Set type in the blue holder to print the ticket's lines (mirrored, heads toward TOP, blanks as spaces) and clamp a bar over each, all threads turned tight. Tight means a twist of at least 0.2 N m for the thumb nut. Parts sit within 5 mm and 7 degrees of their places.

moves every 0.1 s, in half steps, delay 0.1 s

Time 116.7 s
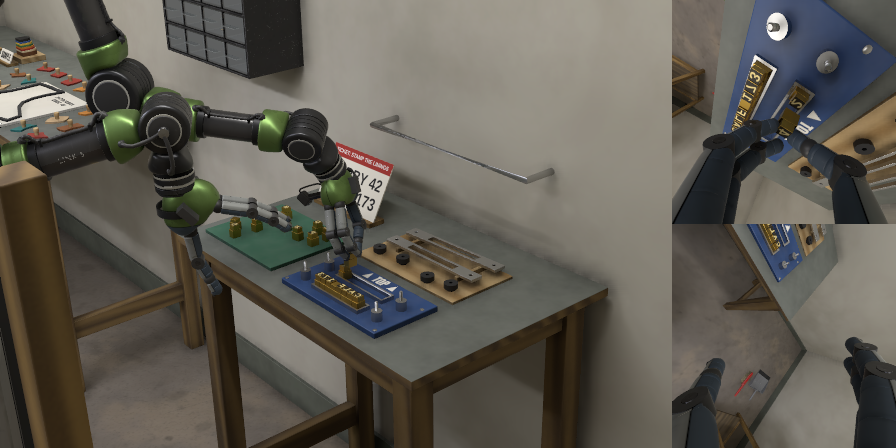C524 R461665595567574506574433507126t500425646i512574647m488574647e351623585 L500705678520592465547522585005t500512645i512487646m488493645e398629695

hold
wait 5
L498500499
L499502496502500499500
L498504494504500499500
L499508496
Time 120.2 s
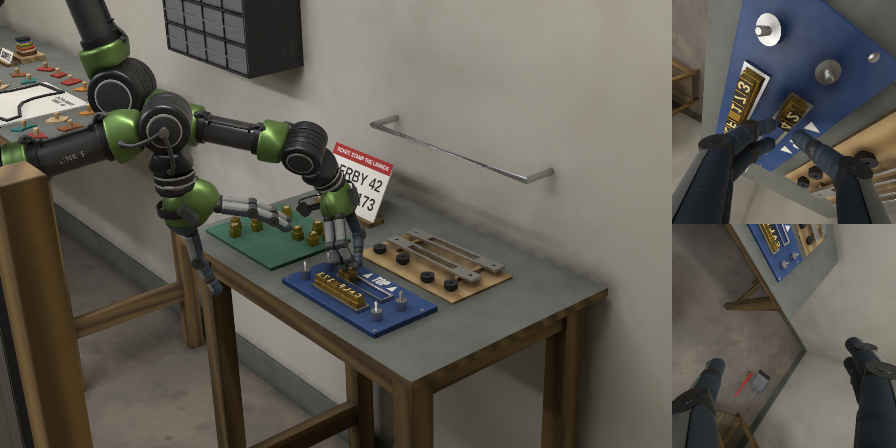C524 R461665595567574506574433507126t500425646i512574647m488574647e351623585 L500709679521592467546520586017t500518645i512483647m488484646e399629695

L424460576507446496500
L407476596509430493500
L400488602508420491500
L397496605508412491500
L399498606507406490500
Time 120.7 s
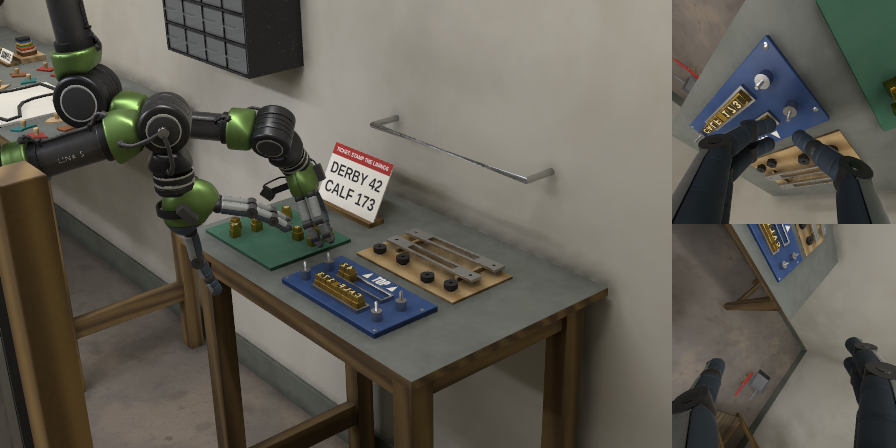C524 R461665595567574506574433507126t500425646i512574647m488574647e351623585 L483703696536592485503515599017t500518645i512483647m488483646e379632698

L399498606507402490500
L399498604505400488500
L399498604503398489500
L397500605503400489500
L397500605501402489500
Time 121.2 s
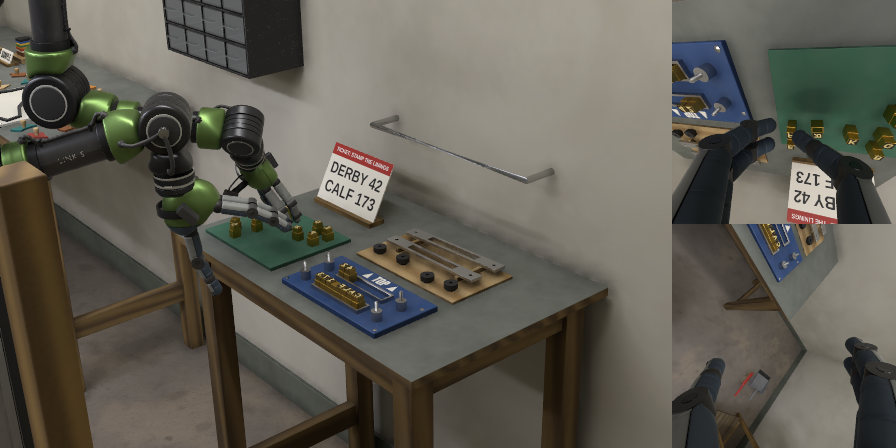C524 R461665595567574506574433507126t500425646i512574647m488574647e351623585 L466703716543589512447515584017t500518645i512483647m488483646e368631699

L399500604499404488500
L398500602497408488500
L400506602497416490500
L405514596497426490500
L423522578498442492500
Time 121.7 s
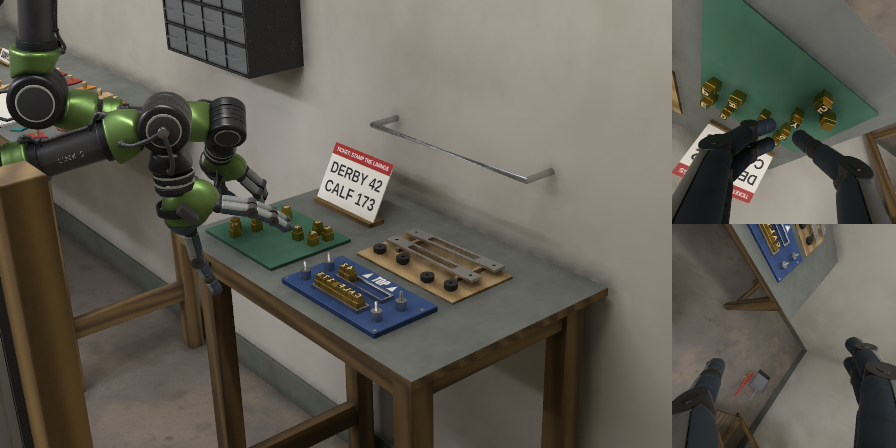C524 R461665595567574506574433507126t500425646i512574647m488574647e351623585 L446703737535587535410522537017t500518645i512483647m488483646e361630696

L448532550496460495500
L474530526499476498500
hold
L497510503500494500500
L498502501
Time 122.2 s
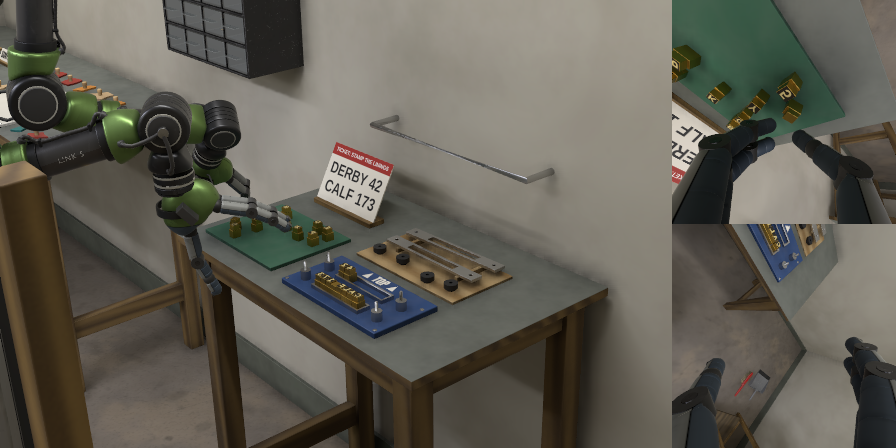C524 R461665595567574506574433507126t500425646i512574647m488574647e351623585 L438708745529586542404525515017t500518645i512483647m488483646e361630693

hold
hold
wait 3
L499510502
L497518505
L497526505
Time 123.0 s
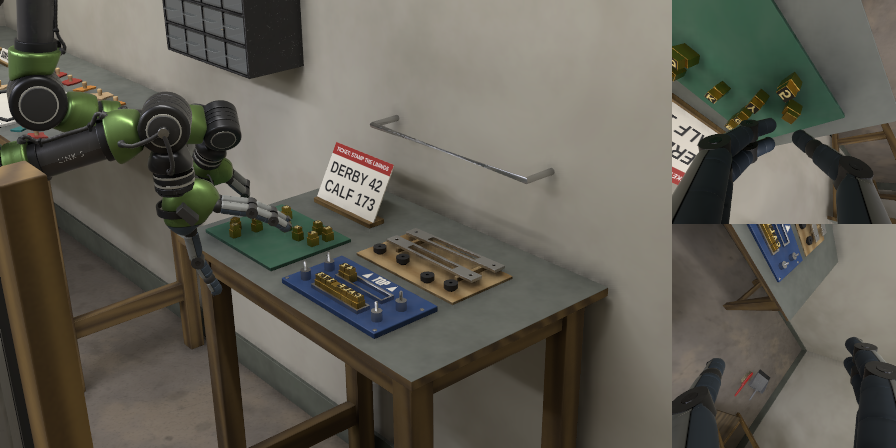C524 R461665595567574506574433507126t500425646i512574647m488574647e351623585 L438709745528586541404525514017t500518645i512483647m488483646e361630693

L499528504500502500500t500496500i500504500m500503500
L501524502i500505500m500504500
L501516502t500496500i500505500
Lt500496500i500501500m500504500
Lt500501500m500504500
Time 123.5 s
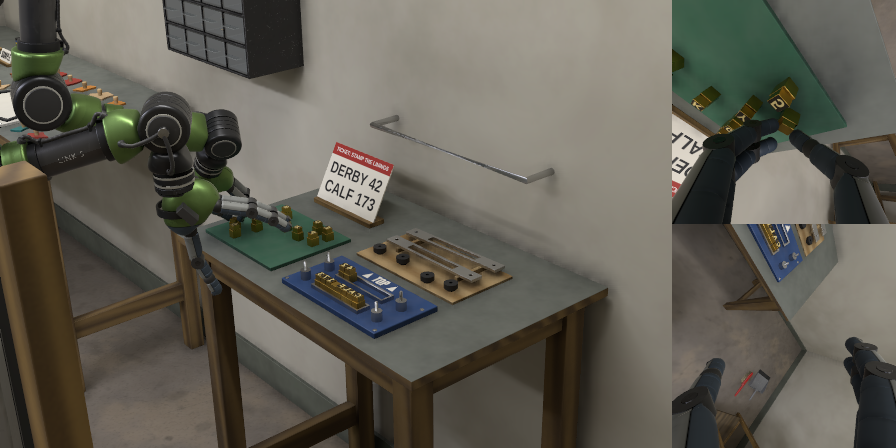C524 R461665595567574506574433507126t500425646i512574647m488574647e351623585 L438713746529587541404525515011t500514645i512486647m488486646e363630693

Lt500498499i500503499m500501500
Lt500495498i500507498m500502499
Li500506498
Li500506498
L498496501
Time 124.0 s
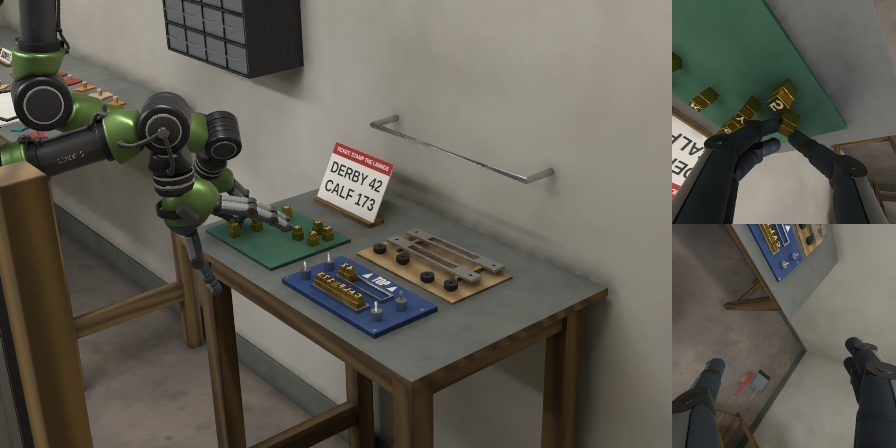C524 R461665595567574506574433507126t500425646i512574647m488574647e351623585 L438714746529587541404525515007t500513645i512487647m488490646e363630693

L498472501m500501500
L501446498500502500500
L516424483502516501500
L533418463504532505500
L555436436504548507500
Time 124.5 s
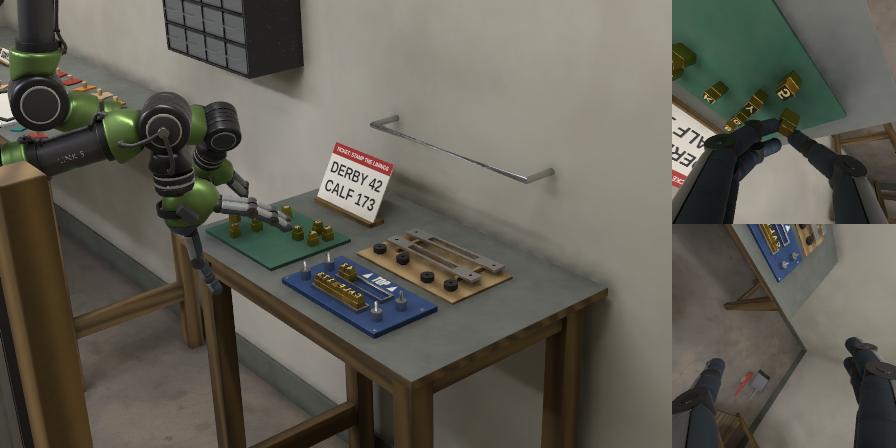C524 R461665595567574506574433507126t500425646i512574647m488574647e351623585 L439706745530586540405524519006t500512645i512487647m488491645e360630693

L576460416505560509500
L589482404503570510500
L595492398503578510500
L597498395501584510500
L596498393501588510500
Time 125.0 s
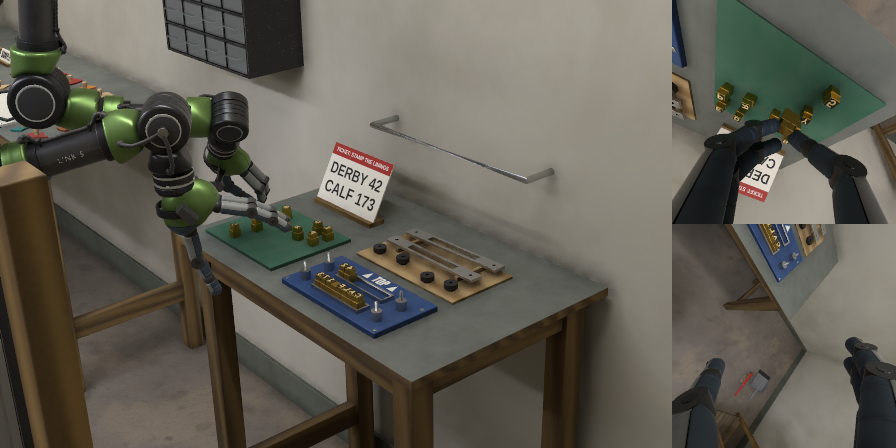C524 R461665595567574506574433507126t500425646i512574647m488574647e351623585 L452700730538588530417518553006t500512645i512487647m488491645e362630697

L596498393499590511500
L596498393497592511500
L597498395496592509500
L597498395495592510500
L599498395494592508500
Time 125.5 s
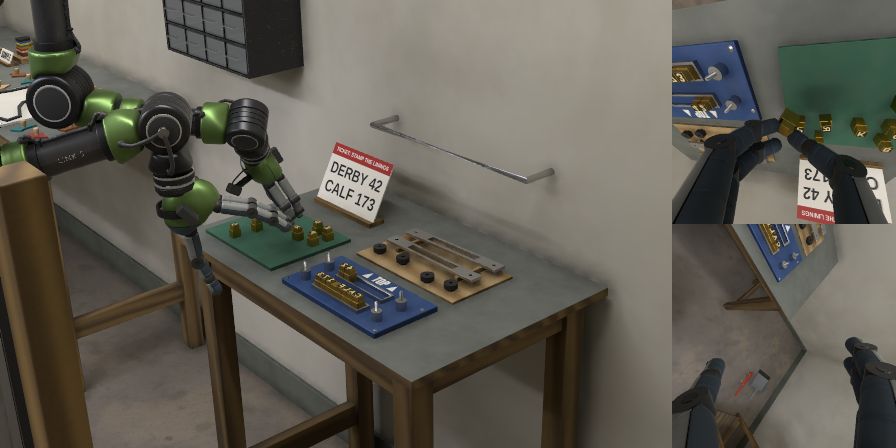C524 R461665595567574506574433507126t500425646i512574647m488574647e351623585 L472700709541591504462514591006t500512645i512487647m488491645e371631699

L599498395492590509500
L597498395491584507500
L597500395491580505500
L593506398490572503500
L586512407490562503500
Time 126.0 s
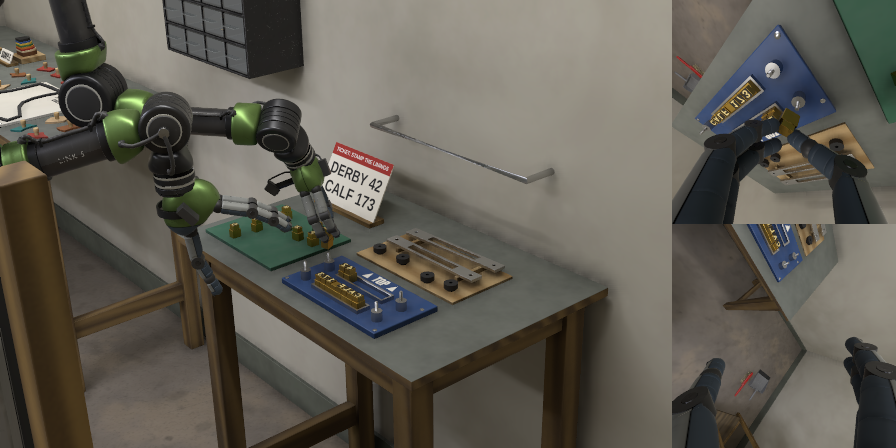C524 R461665595567574506574433507126t500425646i512574647m488574647e351623585 L491700688530593477518518597006t500512645i512487647m488491645e387631697

L560522433492544502500
L534526459494528502500
L512522482
hold
L498504501499502498500
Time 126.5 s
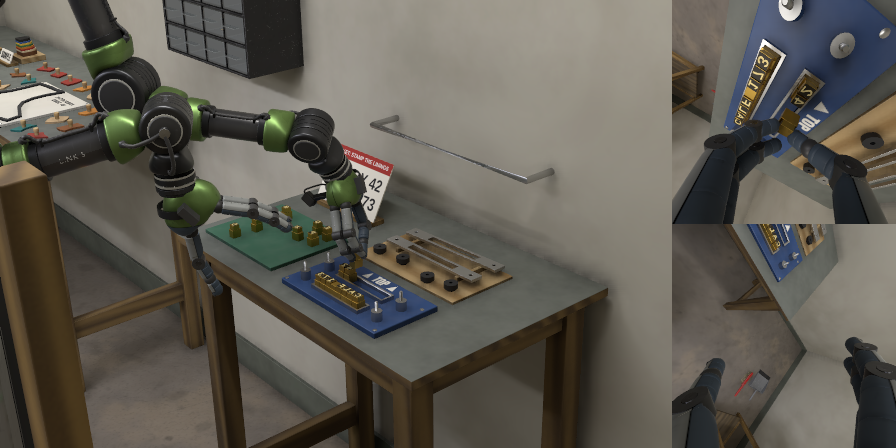C524 R461665595567574506574433507126t500425646i512574647m488574647e351623585 L503704675520592466546522586006t500512645i512487647m488491645e401628694

hold
hold
hold
hold
hold
hold
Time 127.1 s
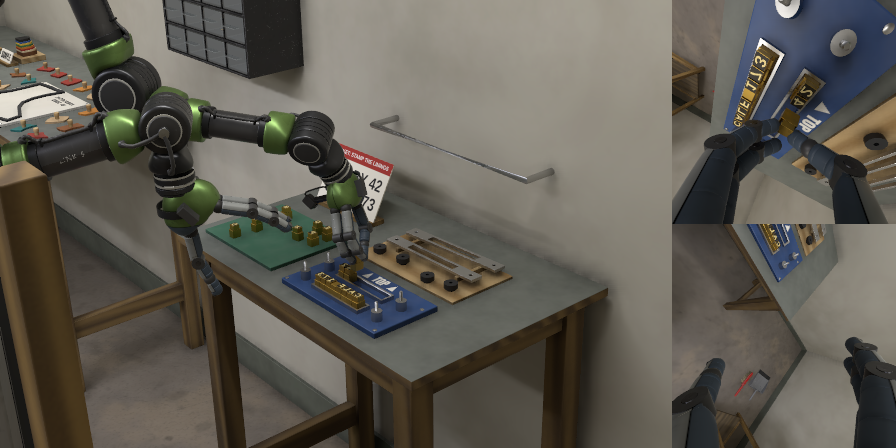C524 R461665595567574506574433507126t500425646i512574647m488574647e351623585 L503705675520592465547522586006t500512645i512487647m488491645e401628694

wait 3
L498500499501500502500
L499502498504502505500
L499506498504504505500
L499508498
L498512501i500507498
L498512501
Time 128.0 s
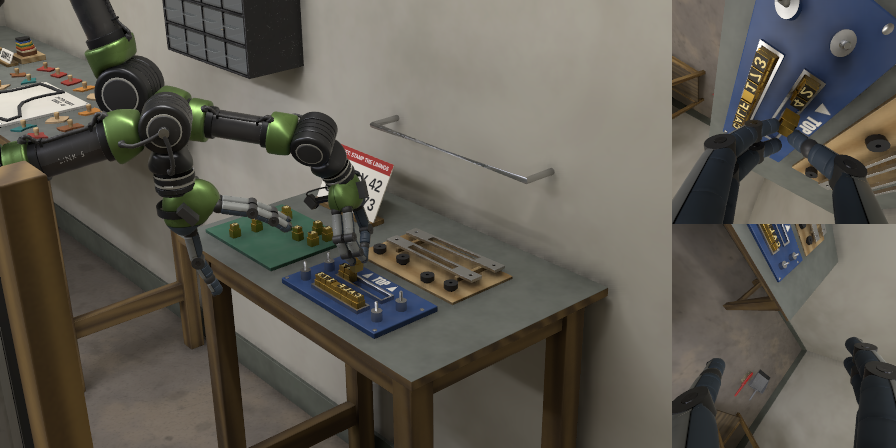C524 R461665595567574506574433507126t500425646i512574647m488574647e351623585 L503706674517593466548522585006t500512645i512487647m488491645e403628693

L498512501
L498512501
L498512501
L498512501
L496512501
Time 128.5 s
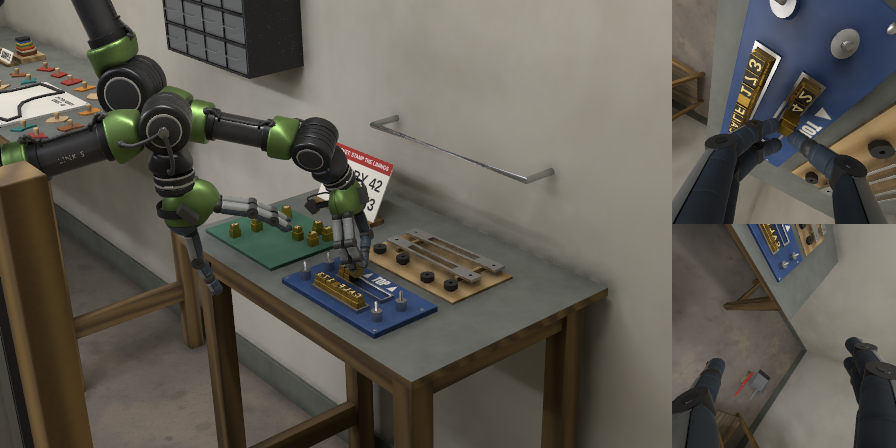C524 R461665595567574506574433507126t500425646i512574647m488574647e351623585 L503708674517593466548522585006t500512645i512487647m488491645e404627693

L497512503
L495512504
L495514506
L495512504
L497510503
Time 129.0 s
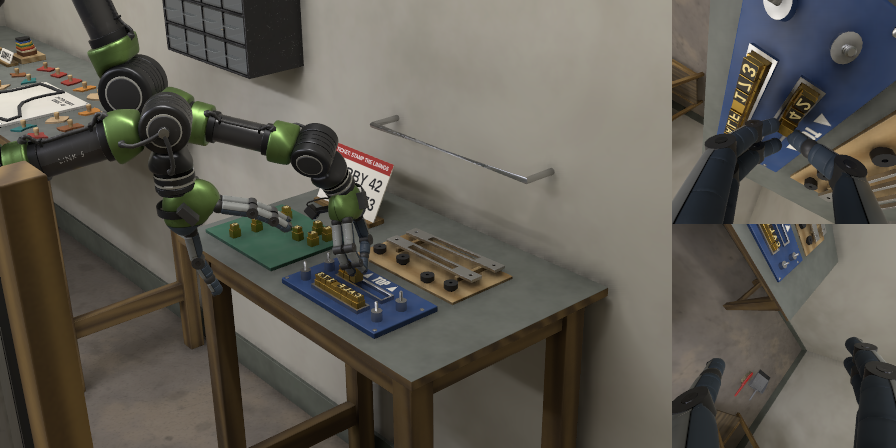C524 R461665595567574506574433507126t500425646i512574647m488574647e351623585 L503711675517593466548522585006t500512645i512487647m488491645e404627693

L498506501500500500500t500498500i500504499
L498500501t500499500i500501500
Lt500501500i500498500m500498500
L498496501t500503500i500497500m500497500
Lt500504499i500497499m500496500
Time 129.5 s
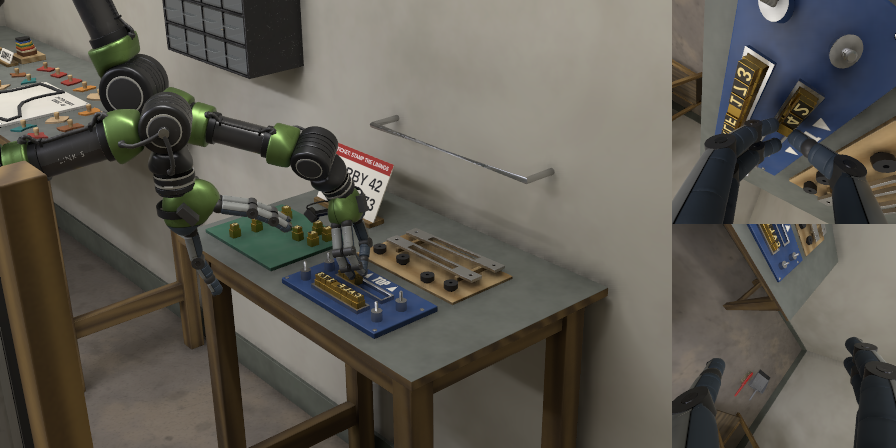C524 R461665595567574506574433507126t500425646i512574647m488574647e351623585 L503713675517593466548522585009t500513645i512485648m488490645e405627693

hold
Lt500502500i500498500m500496501
Li500499500
Lt500501501m500497501
L495486504
L490462509m500498500
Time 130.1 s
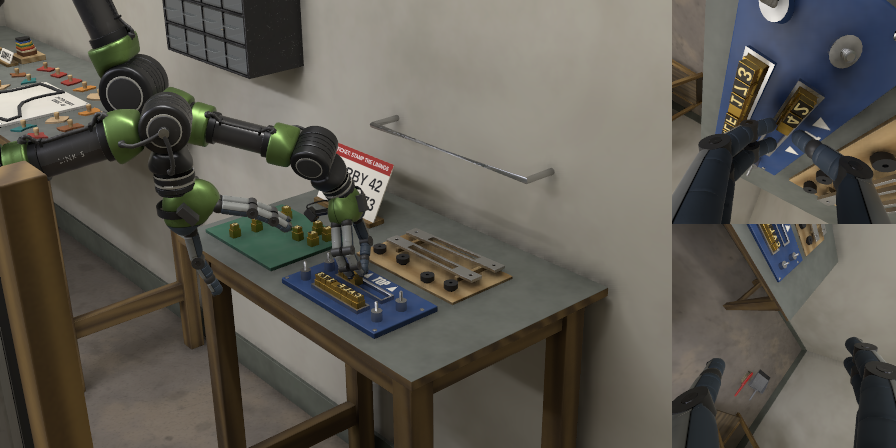C524 R461665595567574506574433507126t500425646i512574647m488574647e351623585 L503712675517593466548522585016t500517645i512483647m488485646e405627693

L476448532499498498500
L450452564497496497500m500499500
L427468592497496497500
L411482611496494495500
L407492616496494495500
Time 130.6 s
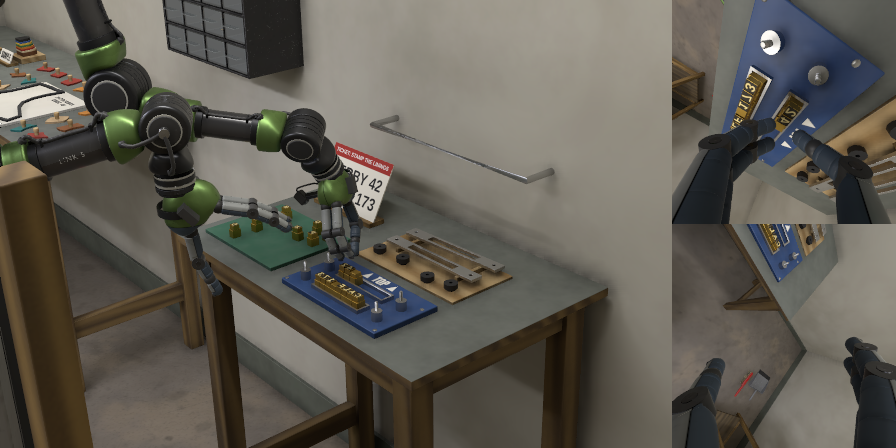C524 R461665595567574506574433507126t500425646i512574647m488574647e351623585 L497705683518592466547522586018t500518646i512483647m488483646e395630696

L405496619494492493500
L405498619494492493500
L407500618496492493500
L407500618496492493500
L405500619496492493500
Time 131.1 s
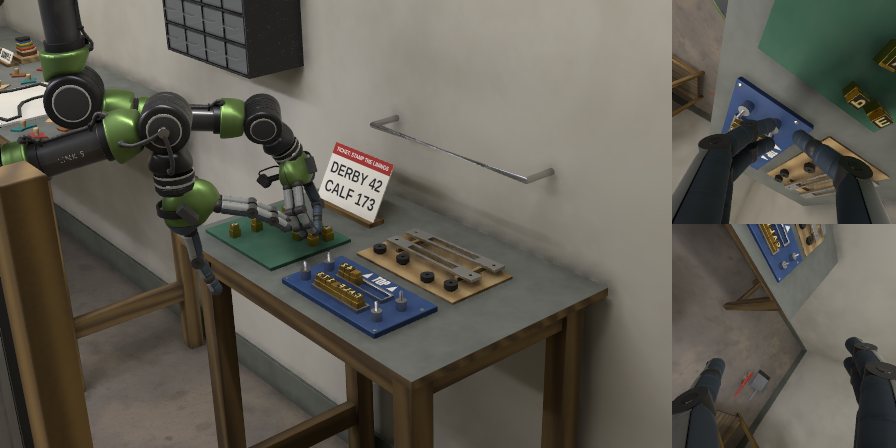C524 R461665595567574506574433507126t500425646i512574647m488574647e351623585 L479704706524590463543524587018t500518646i512483647m488483646e375632698

L405498619496492493500
L406498621498492492500
L407502618498492494500
L410506613498494494500
L425514594499494496500
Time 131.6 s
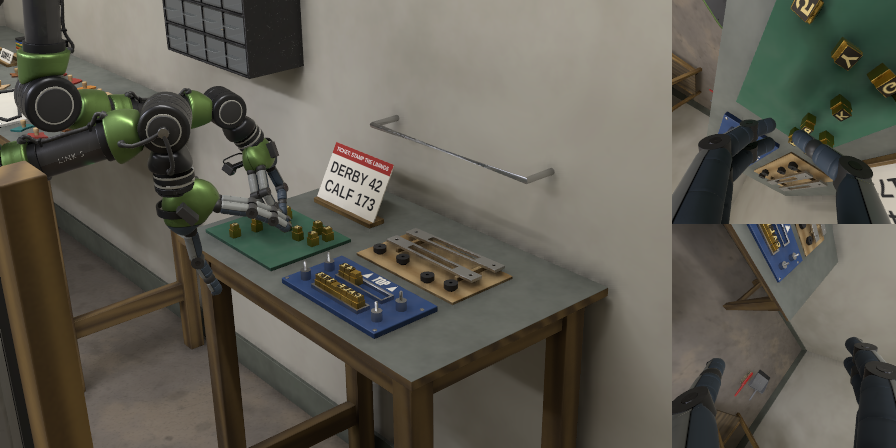C524 R461665595567574506574433507126t500425646i512574647m488574647e351623585 L459704732531587462540525588018t500518646i512483647m488483646e366631690

L447524567
L469524538
hold
L493508506
hold
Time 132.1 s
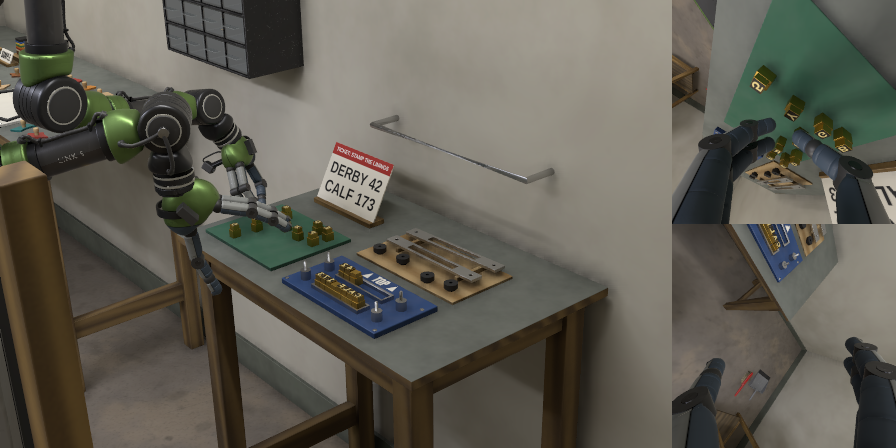C524 R461665595567574506574433507126t500425646i512574647m488574647e351623585 L451708743533586462538525589018t500518646i512483647m488483646e368631689

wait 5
L499500498
hold
hold
L500510500
L502518499499498498500
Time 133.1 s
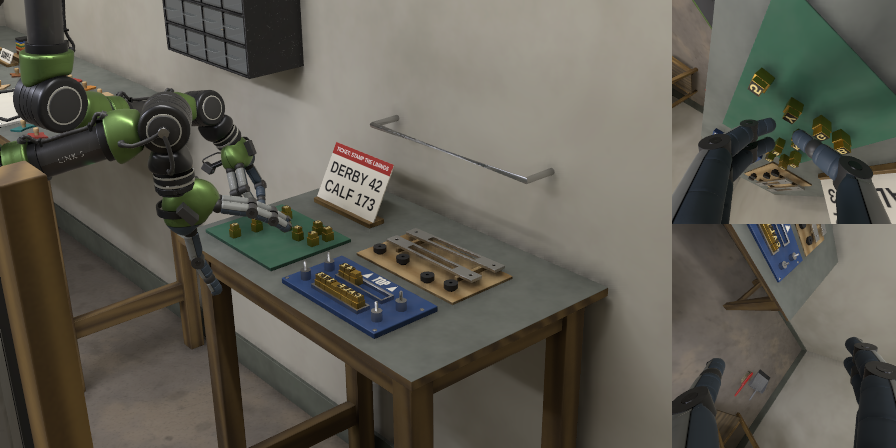C524 R461665595567574506574433507126t500425646i512574647m488574647e351623585 L451708743532587462538525589018t500518646i512483647m488483646e368631689

L502526501
L502528501t500496500i500505500m500503500
L500524500500498500500t500495500i500506500m500504500
L500516500t500495500m500504500
Lt500495500i500501500m500504501
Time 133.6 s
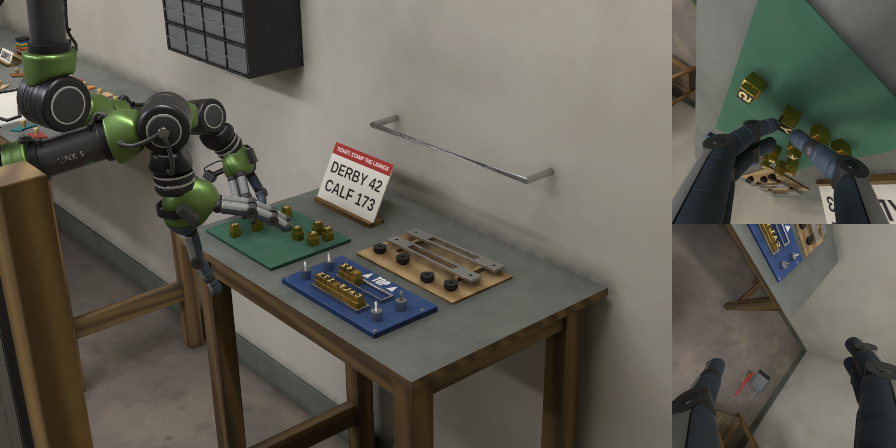C524 R461665595567574506574433507126t500425646i512574647m488574647e351623585 L451713743533586462537525589011t500514646i512486647m488486646e369631691

Lt500499499i500502499m500499500
Lt500497498i500505498m500501499
Lt500495497i500508497m500503498
Li500507498
hold
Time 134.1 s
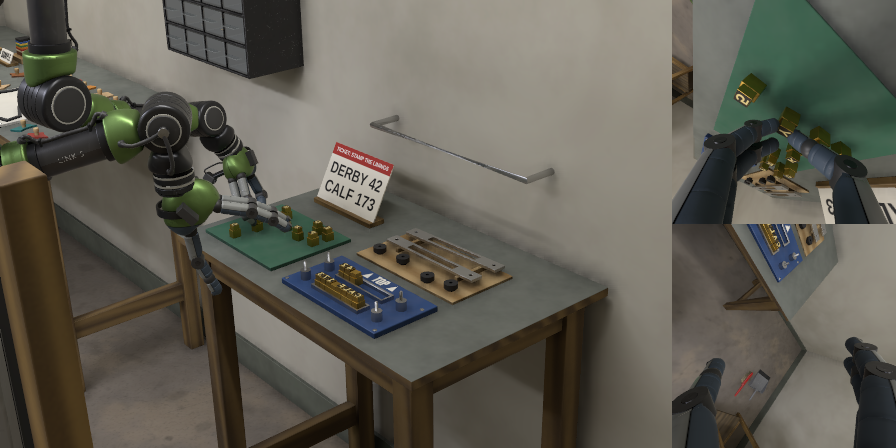C524 R461665595567574506574433507126t500425646i512574647m488574647e351623585 L451714743533586462537525590007t500512645i512487647m488489645e369631691

L498494499t500496499
L498472499
L503446495
L520428476500502500500
L539426449501504502500
